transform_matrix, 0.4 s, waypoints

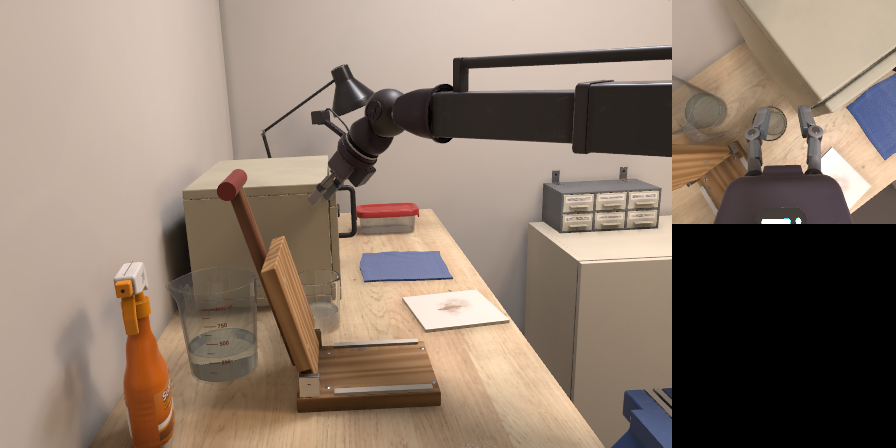R 750 -662 227, 57 -39 -72, -56 -83 0, 32. Camera 722 331 434, 0 -97 -25, -100 1 -5
matrix: 0.601 -0.556 0.575 0.750 -0.399 -0.831 -0.387 -0.662 0.693 0.003 -0.721 0.227; gripper: 0.032

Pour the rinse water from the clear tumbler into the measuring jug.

matrix: 0.590 -0.556 0.585 0.750 -0.392 -0.831 -0.395 -0.662 0.706 0.003 -0.708 0.182
